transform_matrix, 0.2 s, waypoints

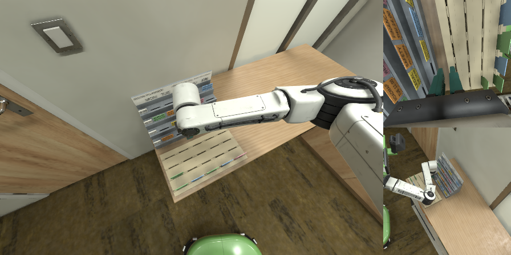R 741 186 96, 0 0 -100, -93 -37 0, 16. Base. Head -4 62. Camera 507 190 596, 47 -4 -88, -8 -100 0
matrix: 0.368 -0.930 0.003 0.741 -0.930 -0.368 -0.002 0.186 0.003 -0.003 -1.000 0.096; gripper: 0.016
base: 0.000 0.000 0.000
head: -0.076 1.081

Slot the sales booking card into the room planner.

matrix: 0.368 -0.930 -0.001 0.693 -0.930 -0.368 -0.003 0.205 0.002 0.002 -1.000 0.092
head: -0.077 1.081
